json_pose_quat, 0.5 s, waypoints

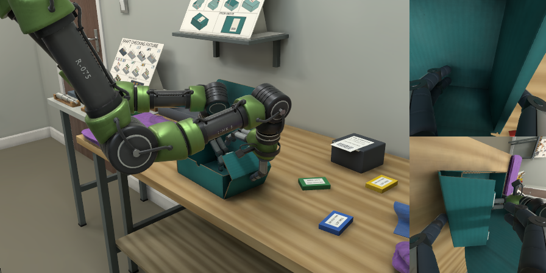R 572 -135 108, 3 80 -60, -18 59 79, 102, tips 0 -63 144, 12 55 147, -12 56 147. L 603 67 18, 11 -4 -99, -8 100 -4, 95, tips 0 57 145, 12 -55 147, -12 -56 147. Base. Camera -68 -1004 575, 48 80 -35, 85 -53 -4
{"right": {"position": [0.572, -0.135, 0.108], "rotation": [0.052, -0.075, 0.891, 0.445], "gripper": 0.102, "thumb": [0.000, -0.063, 0.144], "index": [0.012, 0.055, 0.147], "middle": [-0.012, 0.056, 0.147]}, "left": {"position": [0.603, 0.067, 0.018], "rotation": [0.055, -0.040, 0.998, -0.020], "gripper": 0.095, "thumb": [0.000, 0.057, 0.145], "index": [0.012, -0.055, 0.147], "middle": [-0.012, -0.056, 0.147]}, "base": [0.000, 0.000, 0.000]}

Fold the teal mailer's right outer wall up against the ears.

{"right": {"position": [0.573, -0.137, 0.109], "rotation": [0.044, -0.079, 0.841, 0.534], "gripper": 0.080, "thumb": [0.000, -0.050, 0.146], "index": [0.012, 0.047, 0.147], "middle": [-0.012, 0.047, 0.147]}, "left": {"position": [0.601, 0.068, 0.002], "rotation": [0.055, -0.043, 0.997, -0.015], "gripper": 0.097, "thumb": [0.000, 0.056, 0.146], "index": [0.012, -0.059, 0.148]}}
